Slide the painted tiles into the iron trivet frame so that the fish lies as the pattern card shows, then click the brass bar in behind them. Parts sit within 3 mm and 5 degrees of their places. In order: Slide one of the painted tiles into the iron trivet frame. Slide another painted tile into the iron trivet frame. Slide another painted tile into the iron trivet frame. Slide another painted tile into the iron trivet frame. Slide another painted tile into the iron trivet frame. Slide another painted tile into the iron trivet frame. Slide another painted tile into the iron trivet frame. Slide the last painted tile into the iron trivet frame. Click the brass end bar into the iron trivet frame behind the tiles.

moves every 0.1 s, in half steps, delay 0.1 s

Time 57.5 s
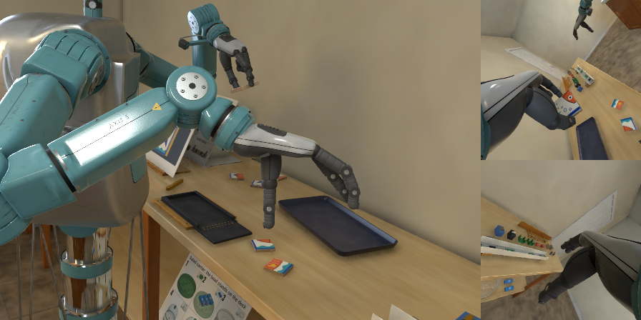C517 R527558394538591481591460488096t515488623i521606624m504606625e427553375 L503535538538592490448530580032t515485624i515420625m506455562e467554607

hold
L500526500502500502500
L500554500501500504500
L502580502501500504500
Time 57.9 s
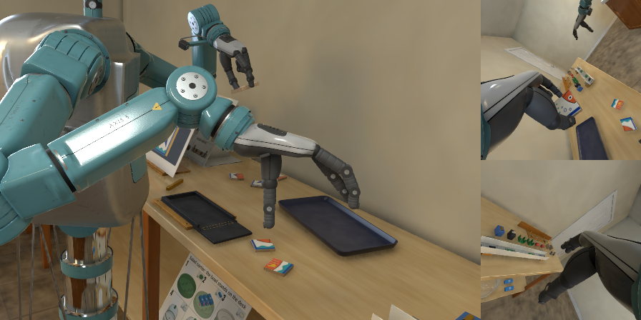C517 R527558393538591481591460488096t515488623i521606624m504606625e427553375 L503537538537592490447530580032t515485624i515420625m506455562e466555608

L502598502501500504500
L502610500
L500614500500500498500
L500616502e403556505
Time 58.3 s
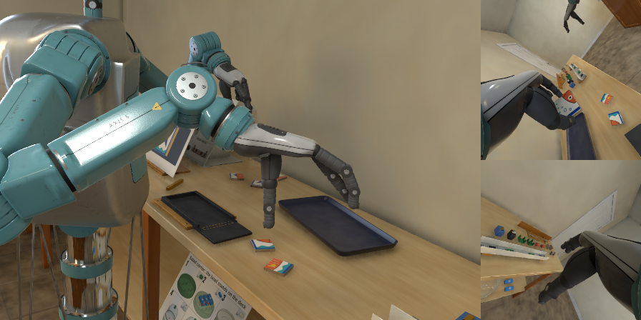C517 R527558394538591481591460488096t515488623i521606624m504606625e427553375 L503554539534594490447528580032t515485624i515420625m506455562e452567610

L500616502
L502618502
L502618502501498504500
L502616500504498511500
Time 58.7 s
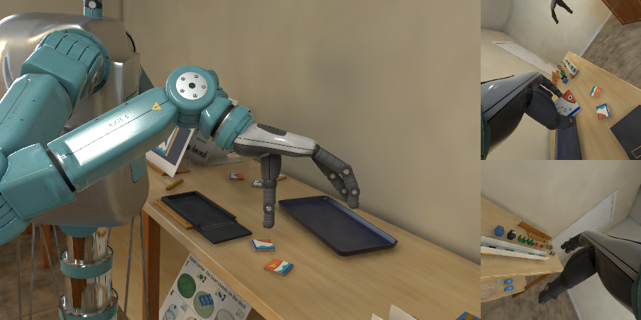C517 R527558394538591481591460488096t515488623i521606624m504606625e427553375 L504583539535593490447528580032t515485624i515420625m506455562e433577611

L504614499506500520500
L506610499510500531500
L506604499510500537500
L506588499509500535500e530516468
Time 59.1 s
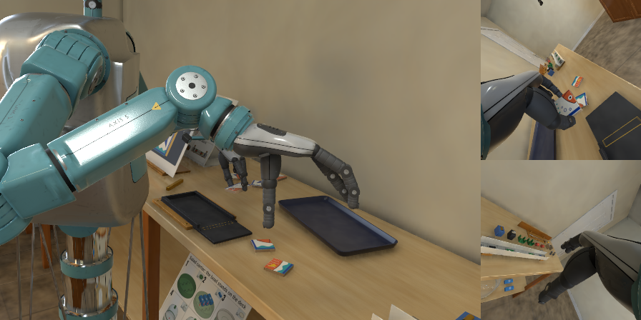C517 R527558394538591481591460488096t515488623i521606624m504606625e427553375 L504607539521598495443517581032t515485624i515420625m506455562e429581608

L504572501508500526500
L502554500507500516500
L502538500504500509500
L502518500
